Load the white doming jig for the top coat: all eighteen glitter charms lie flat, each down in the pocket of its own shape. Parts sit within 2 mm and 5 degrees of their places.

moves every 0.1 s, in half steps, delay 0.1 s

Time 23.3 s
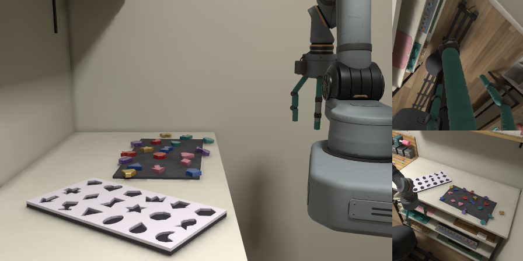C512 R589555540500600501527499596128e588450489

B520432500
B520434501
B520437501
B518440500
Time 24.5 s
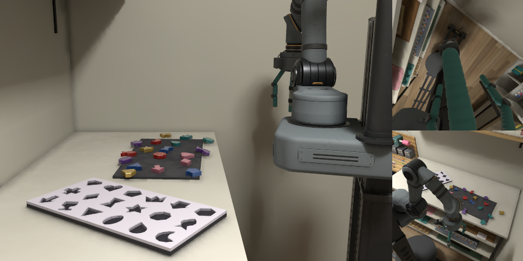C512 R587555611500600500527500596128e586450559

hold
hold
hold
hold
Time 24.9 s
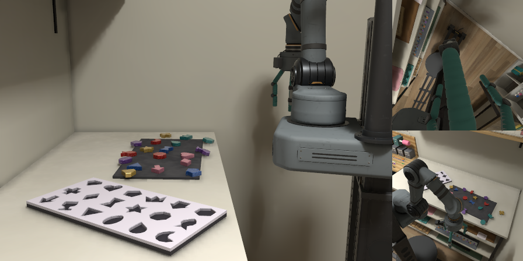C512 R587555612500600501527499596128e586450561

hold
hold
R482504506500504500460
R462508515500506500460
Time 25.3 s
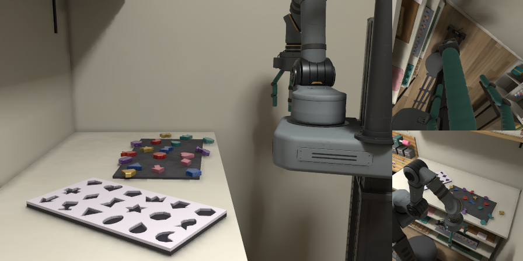C512 R587555612500600501527499596128e586450561

R440512522500510500460
R422516529500512500460
R409520532500512500460
R402522537500512500460
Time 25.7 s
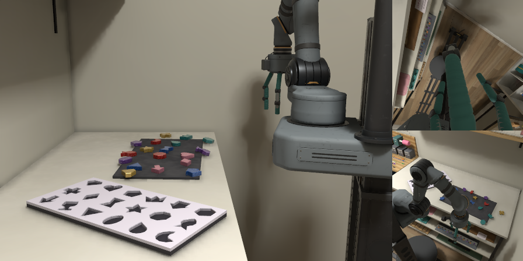C512 R576557616500600500534500594107e580451567

R400522538502512500460
R398522538502512500460
R398522538502512500468
R398522538502512502500
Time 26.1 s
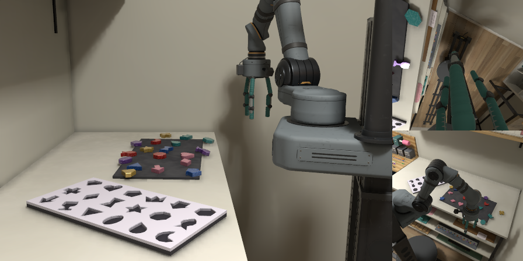C512 R554562624501600500543500590071e566456577

R398522538502512502500
R398522540502512502500
R398522540502514502500
R398522538502514502500
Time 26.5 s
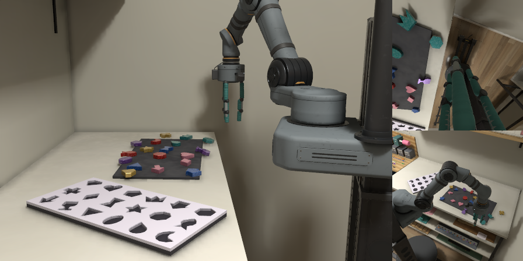C512 R532567633501600499551500586048e552463586

R400524538502512500500
R400524540504512501500
R402522539504512503500
R409520536502512502500
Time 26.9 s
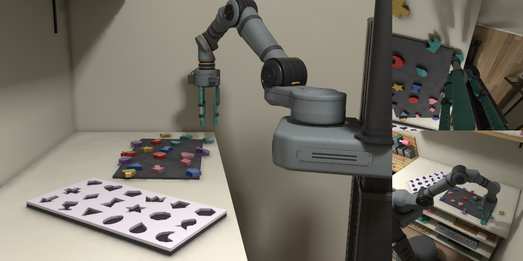C512 R510572641501600499559500581048e536476593

R426518531502512502500
R444516525502510502500
R470518514
R491522506
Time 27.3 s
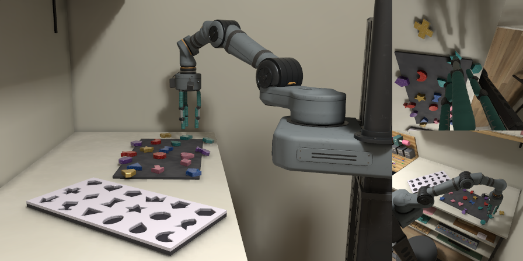C512 R494577647501600499566500575048e525492598

R500516502
hold
hold
hold
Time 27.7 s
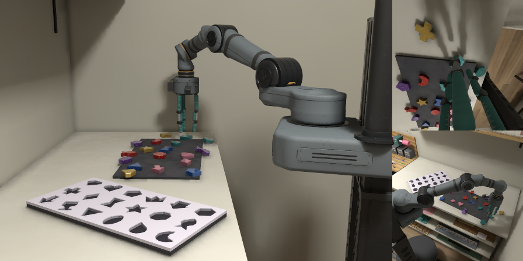C512 R493580647500600500566500575048e524494599

R499518504
R497534505502498500500
R495534505
R498520502500498500480
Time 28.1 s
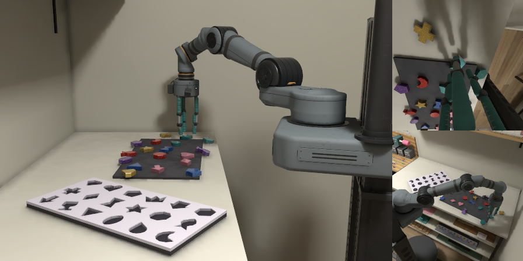C512 R492583648500600500566500575048e524496599

R500510500500500500500
hold
hold
hold
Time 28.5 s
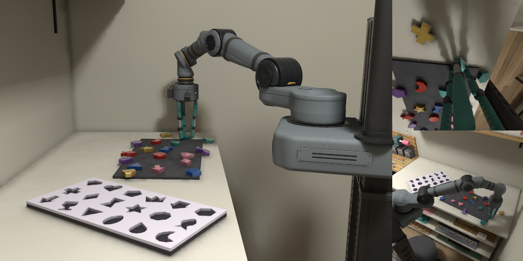C512 R492586648500600500566500575034e523498600

R500486500500500500490
R501470496500500500490
R499460473500508500490
R495462444500514500500
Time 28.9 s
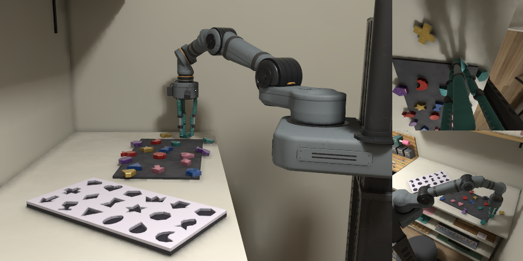C512 R492583648500600500566500575033e524496599

R491468416500518498500
R491476396498518498500
R493484388498518500500
R495490387498520500500e503440435
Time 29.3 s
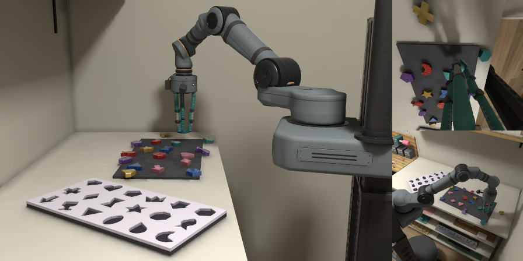C512 R490576632499600501574499567032e524478588

R493492386496520497500e501452437
R493494388496520497500
R491496388498518498500
R491498386498518498500
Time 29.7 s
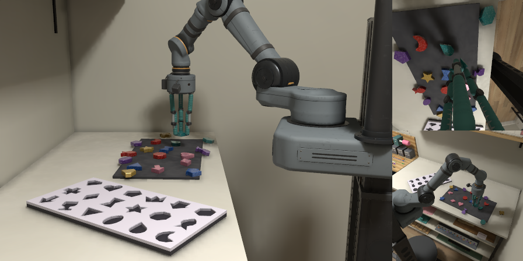C512 R488574608499600501583500555032e524466573

R493498386498520500500
R493498388498520500500
R492498390498520500500
R490500390498518498500
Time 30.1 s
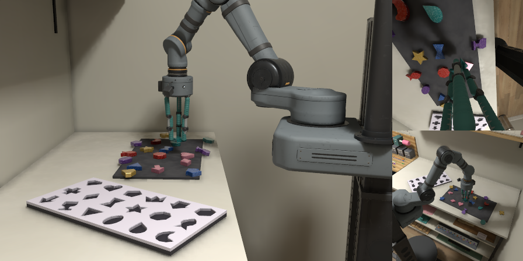C512 R486574583499600501591500542032e523459558

R491502388498518498500
R491502388498520500500
R490500390498520500500
R492500390498520500500
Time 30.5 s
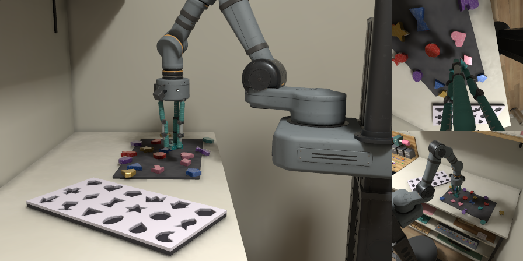C512 R484574559500600501596500529032e521456544

R492502390500520500500
R490504390500518500500
R490504390498518500500
R490504390498520500500
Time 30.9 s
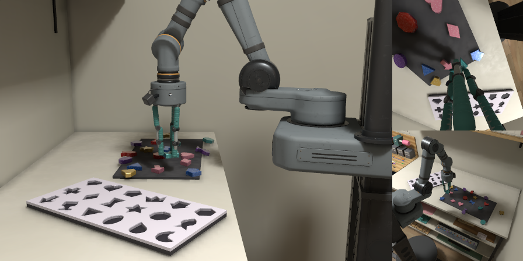C512 R482574535500600501599500515032e519454529

R490504390500520500500
R491504388500520500500
R491506388498518500500
R490506392498518500500
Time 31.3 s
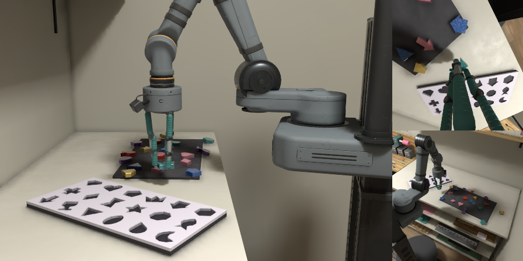C512 R480575511500600501600500500032e515454513

R491506396500520500500
R492506402500520502500
R493508419498516502500
R494510441498514500500
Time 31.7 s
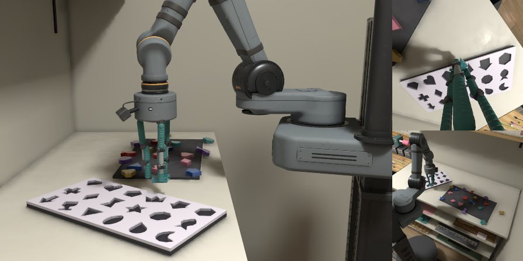C512 R478577488500600502599500485032e512456498

R496516469
R500520490
R500516500
R500510502
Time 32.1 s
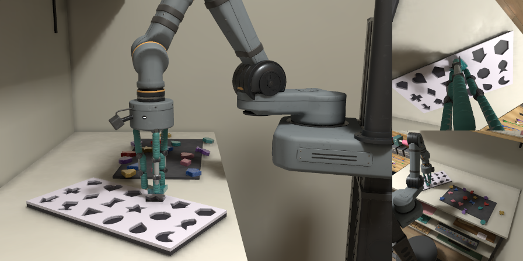C512 R477580479501600501598500479032e509458491

R500506502
hold
hold
hold
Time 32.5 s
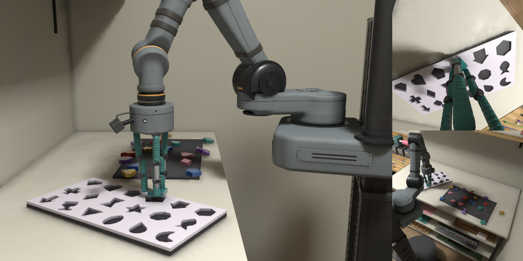C512 R477582480500600501598500479032e508459491

R496506497500498502500
R495512493499496504500
R495516493
R498514498
R500512500
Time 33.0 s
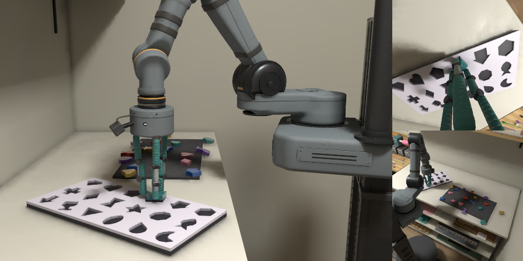C512 R476584479499600500598501481032e506460490

R500510502
hold
hold
R500504500502500500510
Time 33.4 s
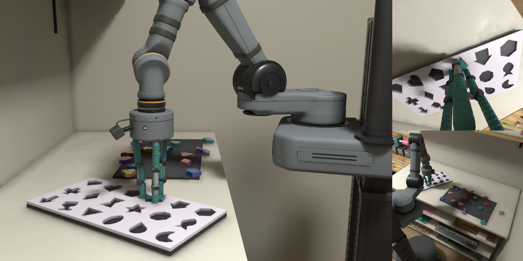C512 R476586479499600500598501481032e505460490

R500504500502500500508
hold
hold
hold
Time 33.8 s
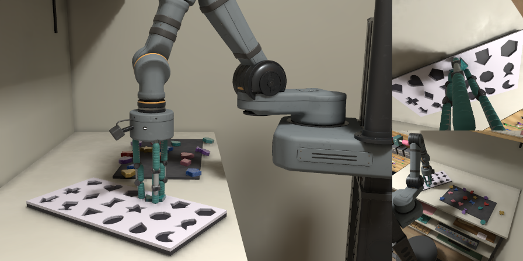C512 R476586479498600500598502481040e505461489

hold
R500486500500500500507
R501472504
R502462527500496500500
R503464554500490498500
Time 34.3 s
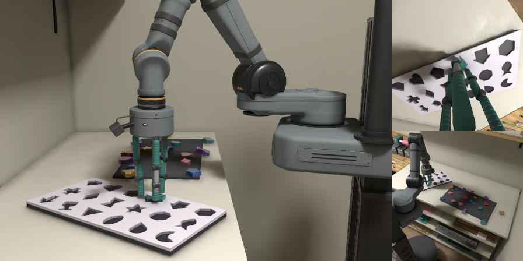C512 R476583479498600500598502481044e507459491

R503470582500488498500e522484570
R505480601500488500500
R508486610500490500500
R506488609500490498500
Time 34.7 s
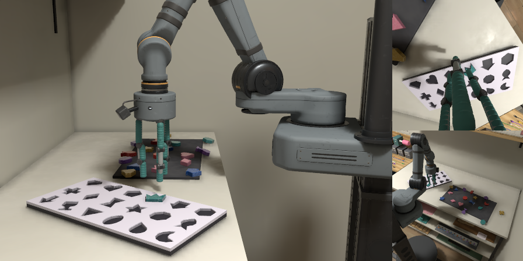C512 R477576495498600500599502489047e513455504

R504492607500488498500
R504494609500488500500
R508496610500488500500
R506496609502488500500
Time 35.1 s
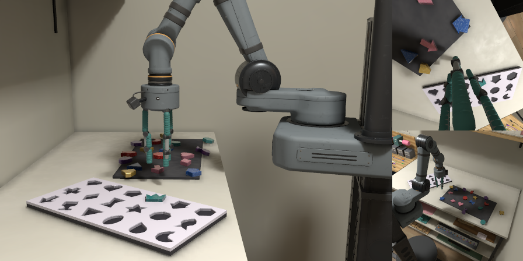C512 R478574519499600500600501498047e516454520

R504498609502490498500
R504500609500490498500
R506500609500488500500
R505500611502488500500
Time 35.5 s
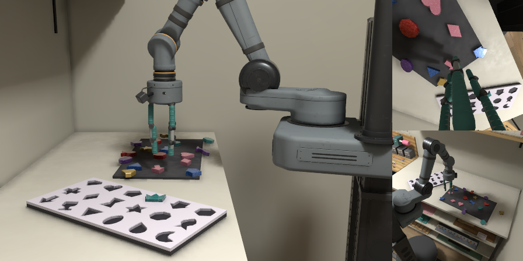C512 R480574543500600500600501506047e518455534

R505500611502488500500
R504502609502488500500
R506502609502488500500
R506502609500490500500
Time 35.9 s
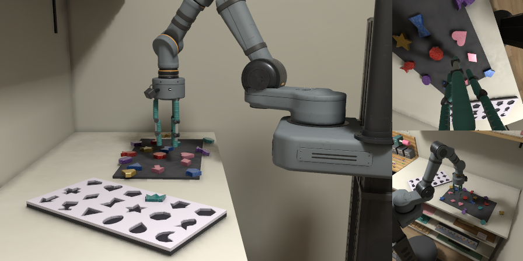C512 R481574567500600500599500515047e519458549

R504502609500490500500
R503504611502488500500
R503504611502488502500
R506504609502490502500
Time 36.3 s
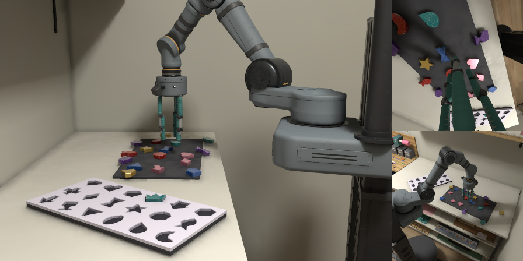C512 R482574591500600500597500524047e519463563

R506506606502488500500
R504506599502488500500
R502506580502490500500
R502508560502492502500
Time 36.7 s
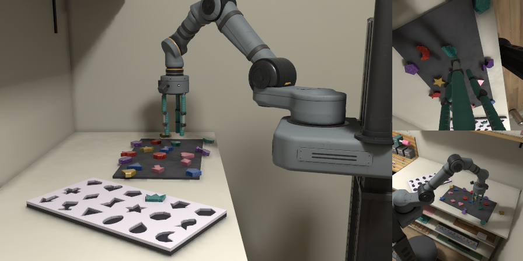C512 R484576614500600499595500532047e519472577

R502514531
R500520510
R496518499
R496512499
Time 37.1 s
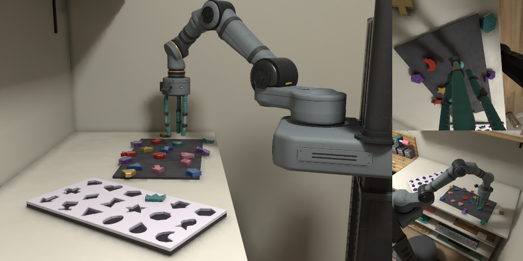C512 R484579622500600500593501536047e519477583

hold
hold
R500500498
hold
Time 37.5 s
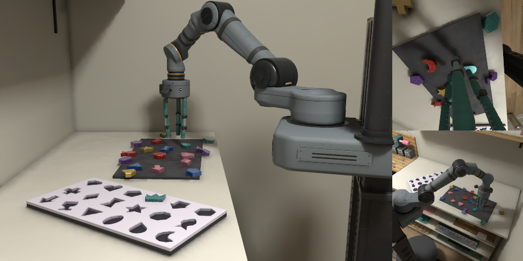C512 R484580622499600500593501536048e519477583

hold
R505488497
R510476490
R526472475
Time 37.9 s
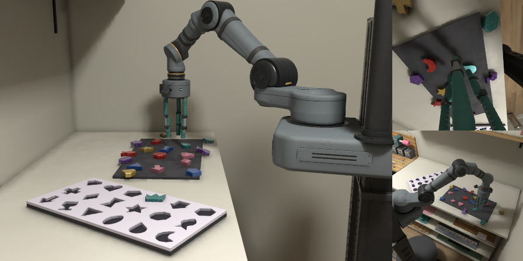C512 R484579621499600500593501536047e519477583

R538480463500502498500
R540496464
R531510470
R518520483
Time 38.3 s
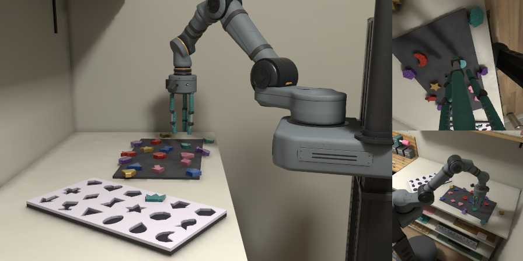C512 R491575615499600501594500535048e524469577

R505522495
R502518500
R500512502
R500506500
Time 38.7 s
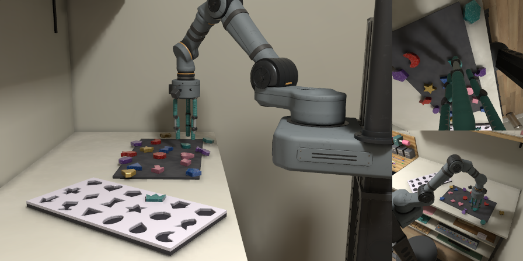C512 R493579613500600501594500535047e524469578

hold
hold
R500516500
R500532502
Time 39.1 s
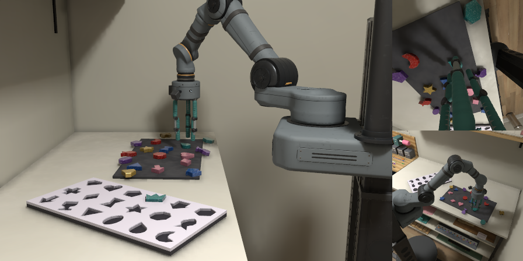C512 R493580613500600500594500535047e524469578

R500530502
R500518502500500500480
R500510500
hold
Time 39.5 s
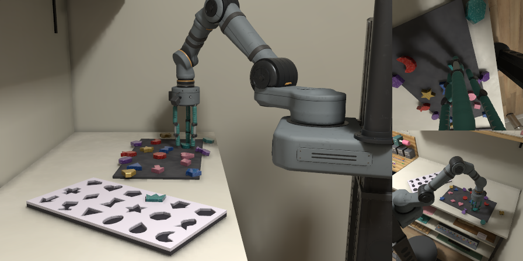C512 R493586613500600500594500535047e522472580

hold
hold
R500500500
hold
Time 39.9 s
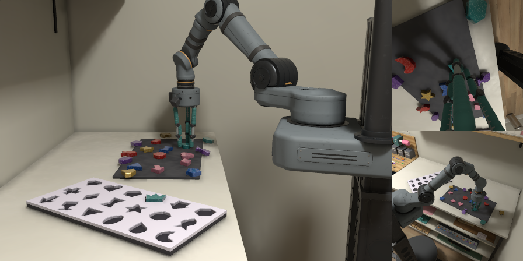C512 R493586613500600500594500535033e522472580

R500500500500500500493
R500500500500500500504
hold
hold
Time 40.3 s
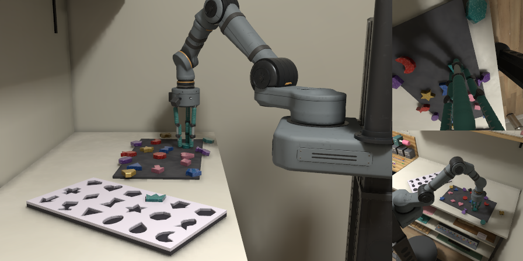C512 R493586613500600500594500535033e522472580

R500486500500500500490
R499470496
R498460473500506500500
R495462448500510500500
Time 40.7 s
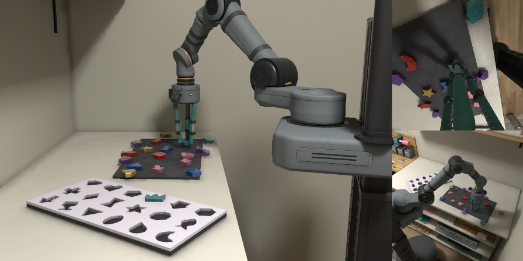C512 R493582612500600501594500534032e523471579

R490470420500512500500
R490478402498512498500
R490484394498514498500e501468437
R490488392498514498500
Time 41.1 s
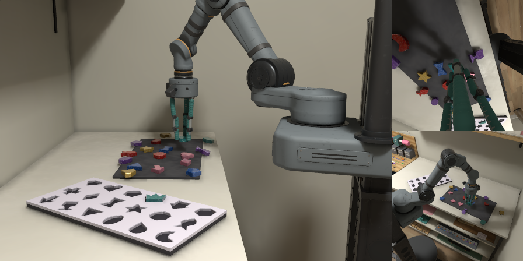C512 R491576594500600501597500526032e523463567

R490492394498512500500
R488494391498512500500
R488494391498514500500
R490494394498514500500
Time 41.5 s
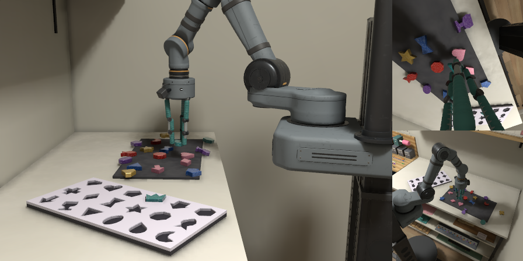C512 R488574571500600501599500516032e523457552

R490496394498512500500
R490498392498512498500
R488500393498514498500
R488500393500514500500
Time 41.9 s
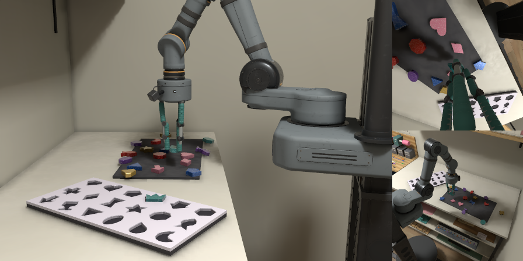C512 R486574547500600501600500506032e522454538

R488500393500512500500
R490500394498512500500
R488500393498514500500
R488500393498514500500
